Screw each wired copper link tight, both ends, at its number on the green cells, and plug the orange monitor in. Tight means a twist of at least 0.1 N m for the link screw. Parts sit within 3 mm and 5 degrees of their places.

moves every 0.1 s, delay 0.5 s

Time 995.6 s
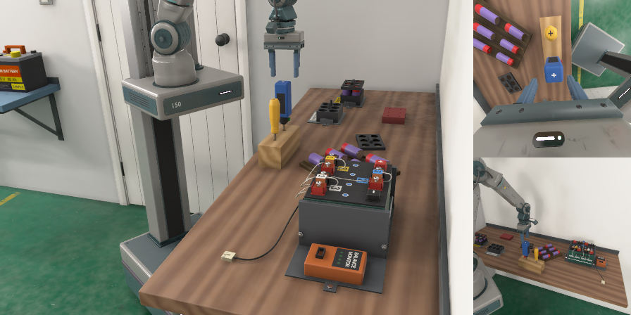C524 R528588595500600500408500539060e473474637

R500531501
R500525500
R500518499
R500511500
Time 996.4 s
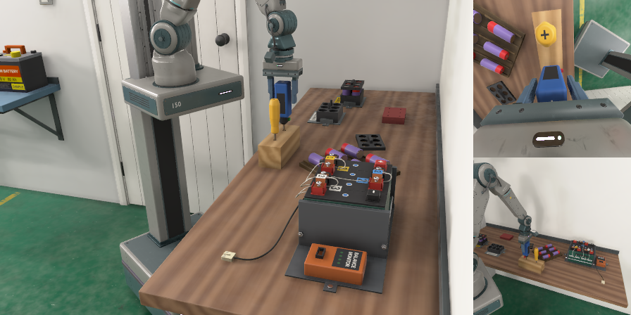C524 R526608594500600501408499540060e485481630

hold
hold
hold
R500500500500500500460
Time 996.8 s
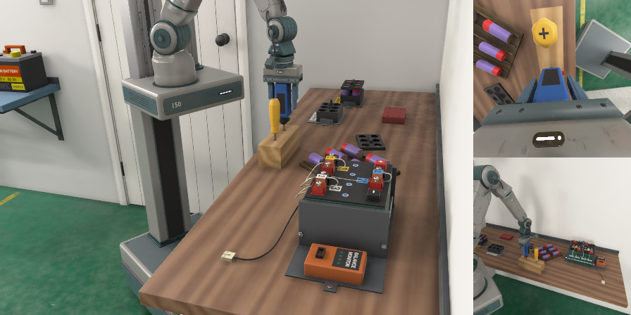C524 R527612594500600501408499540060e487483629

R500500500500500500460
R500500500500500500460
R500500500500500500490
R500500500500500500490
R500500500500500500490
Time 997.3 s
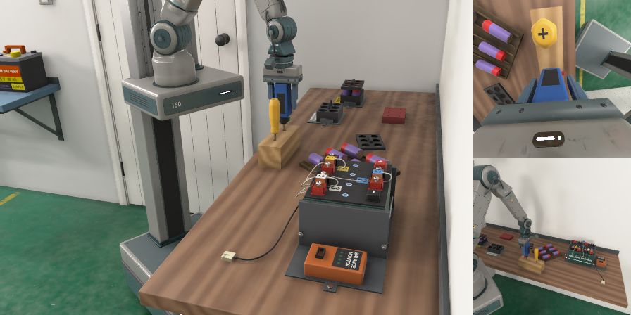C524 R526612594500600501408500540060e487482629

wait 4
R499495500
R499489500
R499480500
R500473500
R500464500
R500459500
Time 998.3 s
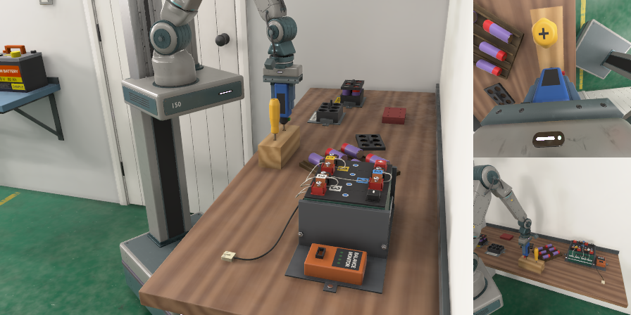C524 R527612594500600500408500540042e487482629

R498460501
R494465504
R486470509
R478474515
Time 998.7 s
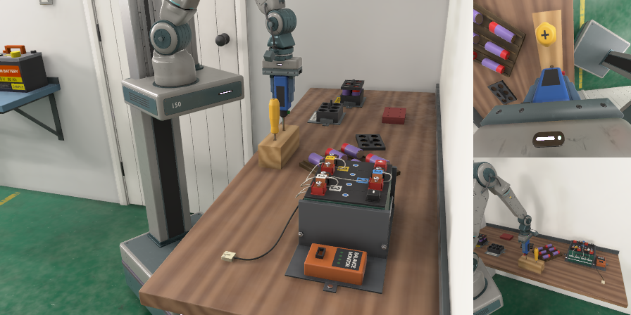C524 R526603594500600501408500540042e480477633

R473480519
R472485520
R475489518
R480492515
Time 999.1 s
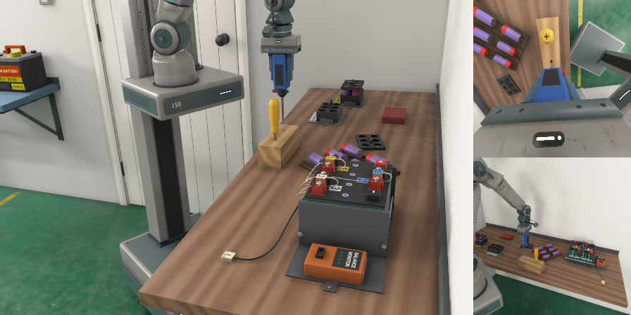C524 R525587595500600500408500540042e469472638

R487495510
R492497505
R496498502
hold
